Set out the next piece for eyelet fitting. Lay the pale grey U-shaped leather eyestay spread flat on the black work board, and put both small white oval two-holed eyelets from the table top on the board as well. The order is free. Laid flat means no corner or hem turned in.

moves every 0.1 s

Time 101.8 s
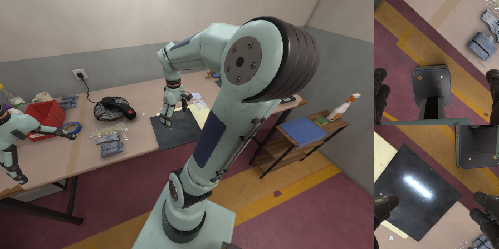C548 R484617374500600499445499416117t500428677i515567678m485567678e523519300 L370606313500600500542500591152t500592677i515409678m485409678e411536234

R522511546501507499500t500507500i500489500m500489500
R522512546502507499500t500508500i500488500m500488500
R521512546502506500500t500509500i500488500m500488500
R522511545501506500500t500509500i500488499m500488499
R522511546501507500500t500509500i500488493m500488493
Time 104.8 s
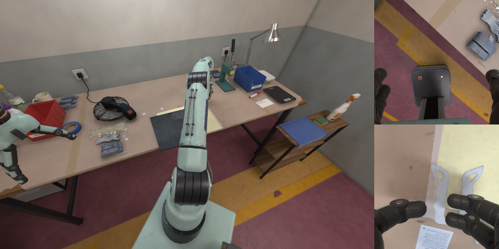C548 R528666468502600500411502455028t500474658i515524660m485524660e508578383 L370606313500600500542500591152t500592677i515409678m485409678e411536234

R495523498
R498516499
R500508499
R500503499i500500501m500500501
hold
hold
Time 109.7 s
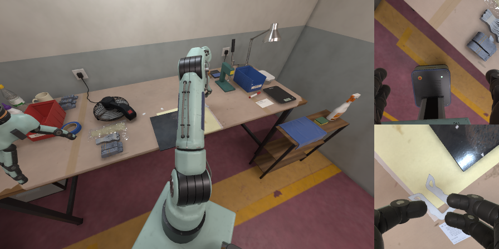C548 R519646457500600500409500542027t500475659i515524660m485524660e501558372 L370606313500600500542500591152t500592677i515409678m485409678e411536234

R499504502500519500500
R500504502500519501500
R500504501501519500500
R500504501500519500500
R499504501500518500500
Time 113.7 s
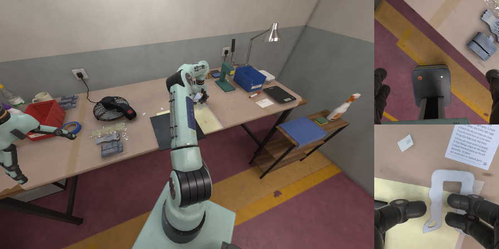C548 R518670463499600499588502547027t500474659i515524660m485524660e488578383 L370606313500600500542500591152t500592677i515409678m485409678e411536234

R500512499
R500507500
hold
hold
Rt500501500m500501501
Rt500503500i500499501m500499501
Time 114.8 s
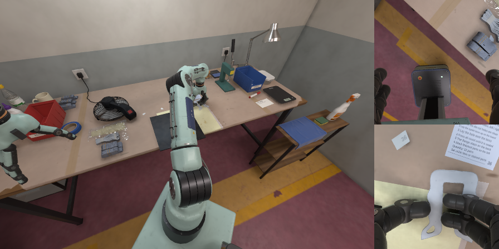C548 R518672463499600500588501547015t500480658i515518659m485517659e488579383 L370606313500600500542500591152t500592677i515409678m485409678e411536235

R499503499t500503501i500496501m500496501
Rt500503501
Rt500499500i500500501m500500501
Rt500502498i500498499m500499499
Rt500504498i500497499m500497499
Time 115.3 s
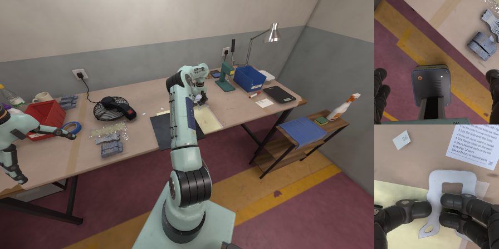C548 R518672463499600499588501547010t500482658i515514659m485514659e488579383 L370606313500600500542500591152t500592677i515409678m485409678e411536235

R499503500t500505498i500496499m500496499
hold
hold
Rt500504498
hold
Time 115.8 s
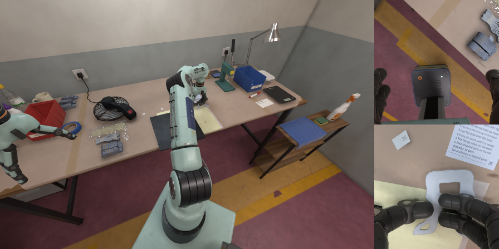C548 R518672463499600499588501547006t500484657i515512659m485513659e488579383 L370606313500600500542500591152t500592677i515409678m485409678e411536235

hold
Rt500503499i500498500
Rm500496499
hold
Rm500497500
Rm500498500
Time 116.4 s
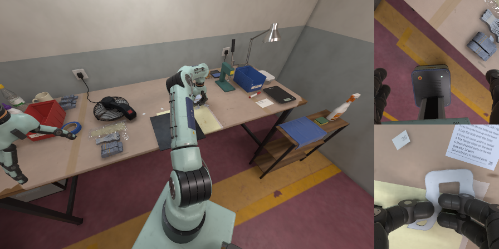C548 R518672463499600499588501547004t500485657i515511659m485512659e488579383 L370606313500600500542500591152t500592677i515409678m485409678e411536235

R499499499i500499500
R499495499t500501500m500499500
R500488499500498500500t500501500
R500482498500497500500
R501476495500493500500i500500501
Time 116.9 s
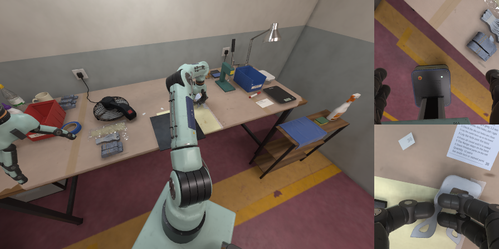C548 R518668462499600499587501549003t500486658i515511659m485512659e488576382 L370606313500600500542500591152t500592677i515409678m485409678e411536234

R501469492500487500500e499479490
R502464489500483500500m500499500
R502462488501482500500t500501500
R503463488500482499500
R502464489500482499500i500499500
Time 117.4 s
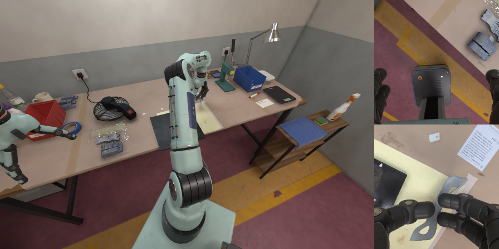C548 R519650457499600501569500572002t500486658i515511660m485511660e489563375 L370606313500600500542500591152t500592677i515409678m485409678e411536235

R501473492499486499500m500498500
R501487496
R500498499499498500500t500501500
hold
Ri500499500
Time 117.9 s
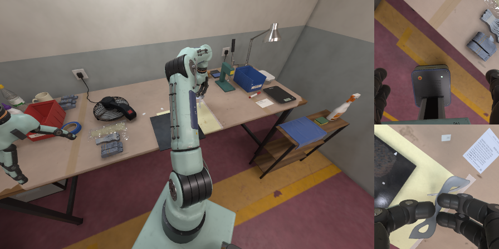C548 R519643455500600500559500581001t500487658i515510660m485510660e490558372 L370606313500600500542500591152t500592677i515409678m485409678e411536234

Rt500501500
hold
hold
Rt500501500m500498500
hold
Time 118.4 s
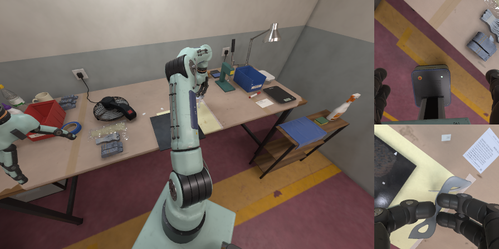C548 R519643455500600500559500580000t500487658i515509660m485510660e490558372 L370606313500600500542500591152t500592677i515409678m485409678e411536234

hold
Rt500501500i500499500
Rm500499499
hold
Rt500501499i500499500
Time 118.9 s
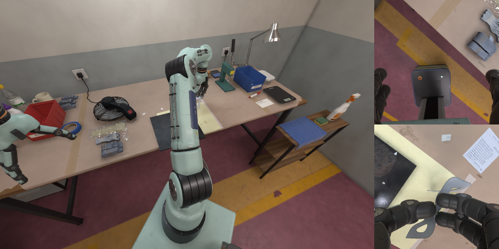C548 R519643455500600500559500580000t500488658i515509660m485509660e490558372 L370606313500600500542500591152t500592677i515409678m485409678e411536234

hold
hold
Rt500501500m500499500
hold
hold
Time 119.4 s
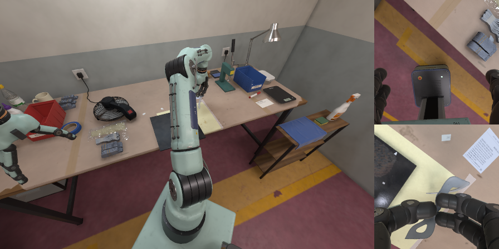C548 R519643455500600500559500580000t500489658i515508660m485509660e490558372 L370606313500600500542500591152t500592677i515409678m485409678e411536234

hold
hold
Ri500499500
hold
Rt500501500
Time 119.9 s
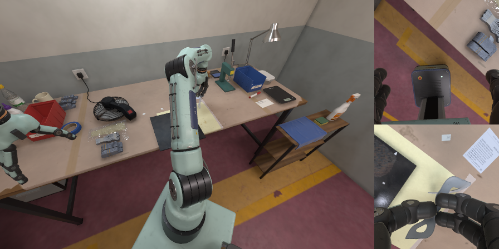C548 R519643455500600500559500580000t500489658i515508660m485509660e490558372 L370606313500600500542500591152t500592677i515409678m485409678e411536234

hold
hold
Rm500498500
Rt500501500
Rm500499500
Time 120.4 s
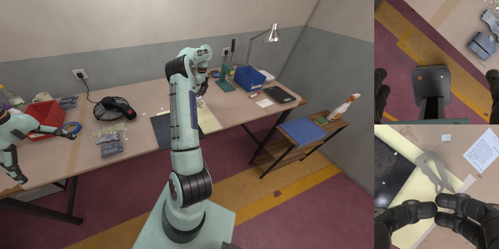C548 R519643455500600500559500580000t500490658i515507660m485507660e490558372 L370606313500600500542500591152t500592677i515409678m485409678e411536234

Ri500499500
Rt500501500m500499500
R499499499
R494496489500497500500
R489494479500494500500i500499500
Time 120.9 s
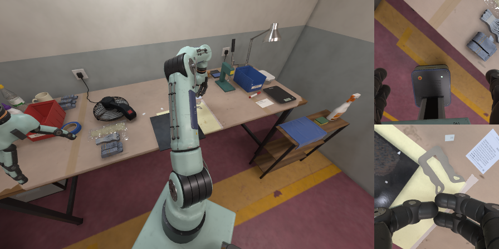C548 R518643452500600500557500582000t500491658i515507660m485506660e490556370 L370606313500600500542500591152t500592677i515409678m485409678e411536234

R492495483500495500500
R497498494500498500500
Rt500501500
Rm500499499
hold
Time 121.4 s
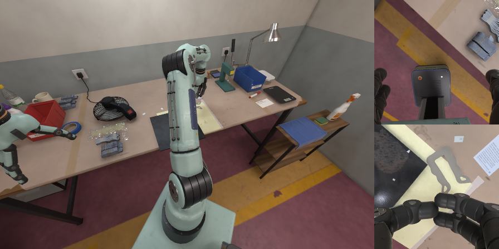C548 R516642449500600500554500584000t500491658i515506660m485506660e489552367 L370606313500600500542500591152t500592677i515409678m485409678e411536234

R499500499500499500500
R498508502500493500500t500496500i500504500m500504500
R496514504500487500500t500489502i500512501m500512501
R495517504500484500500t500484501i500517500m500517500
R493518504499484500500t500487500m500514500
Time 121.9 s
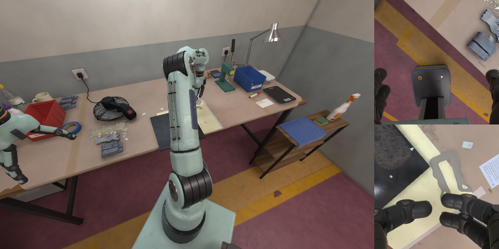C548 R515648451500600500538500593017t500479659i515518660m485518660e489554369 L370606313500600500542500591152t500592677i515409678m485409678e411536234

R494518504499484500500t500492500
R495518505500483500500t500497499i500504500
R494517505500483500500
R493517504500484500500
R493515505500484500500
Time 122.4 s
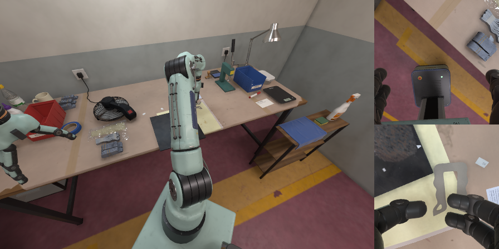C548 R511657453500600498508502600027t500474658i515524660m485524660e489559372 L370606313500600500542500591152t500592677i515409678m485409678e411536234

R493513505500485501500
R496507503500490501500
R499502501
hold
hold
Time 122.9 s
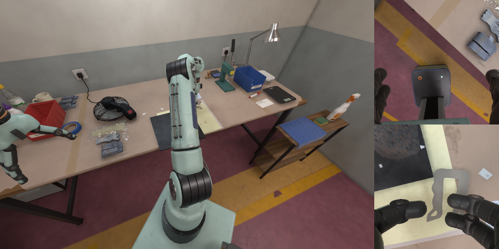C548 R510660454500600498496502600027t500474658i515524660m485524660e490561374 L370606313500600500542500591152t500592677i515409678m485409678e411536234

R500512500
R501523500500499500500
R501527500
R501522500
R500517499
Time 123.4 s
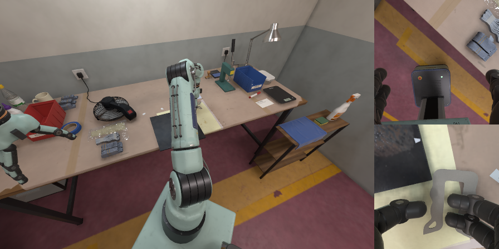C548 R510670454500600498495502600027t500474658i515524660m485524660e489565377 L370606313500600500542500591152t500592677i515409678m485409678e411536234

R499513499
R500507500
Rm500501501
hold
Rt500500501i500501502m500502502
Rt500503501i500500502m500500502
Rt500506500i500496501m500496501
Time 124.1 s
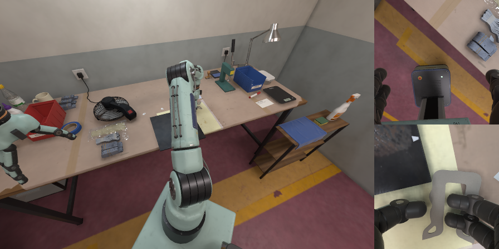C548 R510672455500600499495501600026t500475659i515524660m485523659e489566377 L370606313500600500542500591152t500592677i515409678m485409678e411536235

Rt500509500i500492501m500493501
R500503499t500504500i500495500m500495500
Rt500502500i500495500m500496500
Rt500502500i500496500m500496500
hold
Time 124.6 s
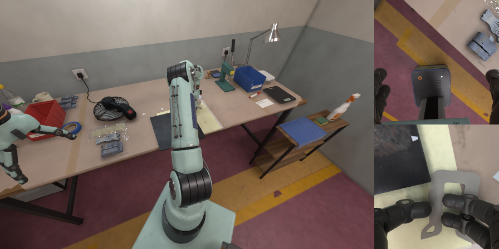C548 R510672455500600499495501600013t500482658i515517660m485517659e489566377 L370606313500600500542500591152t500592677i515409678m485409678e411536235

Rt500503501
Rt500500499i500499500m500499500
Rt500502498i500498499m500498499
Rt500504498i500496499m500496499
Rm500497499
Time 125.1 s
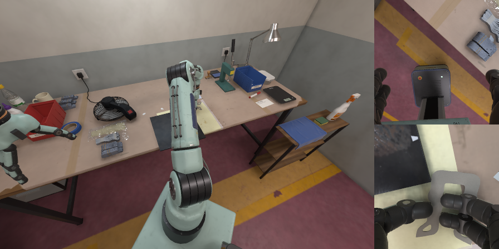C548 R510673455500600499495501600008t500484657i515514659m485514659e489566377 L370606313500600500542500591152t500592677i515409678m485409678e411536234

hold
Rt500503499m500498500
Ri500497500
hold
Rt500503498i500496499m500497499
hold
Rt500503499m500498500
Ri500497500
Rt500502499
hold
Rt500502499m500499500
Ri500498500
R500502499t500501500
R500497499
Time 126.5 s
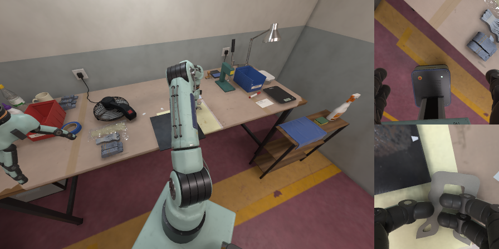C548 R510672455500600499495501600005t500485658i515513659m485512659e489566377 L370606313500600500542500591152t500592677i515409678m485409678e411536235

R500492499
R499485498499499499500
R498479496498499499500t500501500
R497471492495499500500
R496464489492499500500
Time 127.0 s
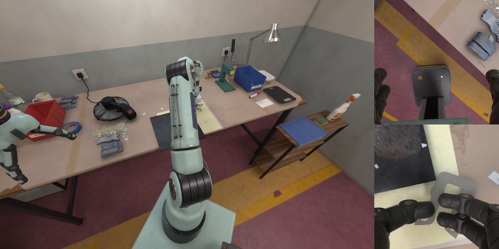C548 R509664453500600495494505600003t500486658i515511659m485511659e489563375 L370606313500600500542500591152t500592677i515409678m485409678e411536234

R495458486490498500500i500499501m500500501
R494456483489497499500t500504501i500496501m500496501
R491458476488496499500
R488464468488495499500t500505500i500496500m500496500
R484477458488494498500t500501499i500498499m500499499e487480483
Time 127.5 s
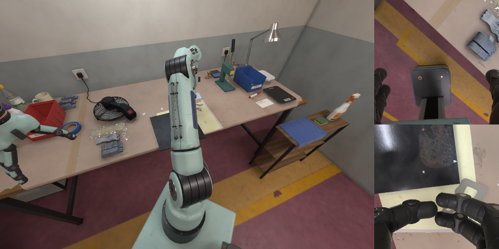C548 R505642441502597477488523597000t500490659i515508660m485508660e489557371 L370606313500600500542500591152t500592677i515409678m485409678e411536234

R483489455490494497500t500501499i500498499m500499499
R489497471493496497500m500499499
R497499490m500499500
R501501499
hold
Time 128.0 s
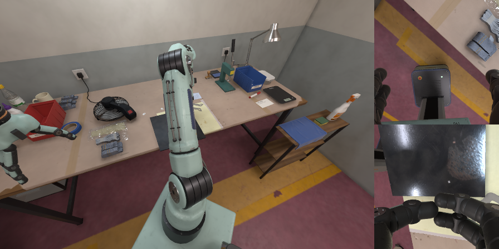C548 R501640429507595469484532593000t500491658i515506660m485507659e485551365 L370606313500600500542500591152t500592677i515409678m485409678e411536234

hold
hold
hold
R500504506502493502500t500499500i500501500m500501500
R499507512503486505500t500494501i500507501m500507501
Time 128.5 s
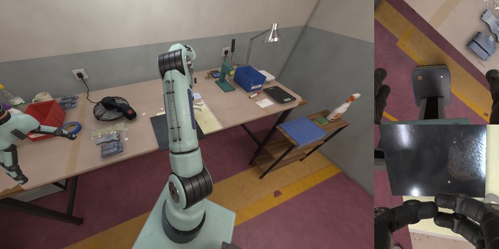C548 R501640430507595469480531593000t500491658i515506660m485507659e485551366 L370606313500600500542500591152t500592677i515409678m485409678e411536234

R499509515503483506500t500487502i500515501m500514501
R499509516504483506500t500485501i500516500m500516500
R499509516504483506500i500512500
R499508515504483505500m500506500
R499509515505483505500t500498499
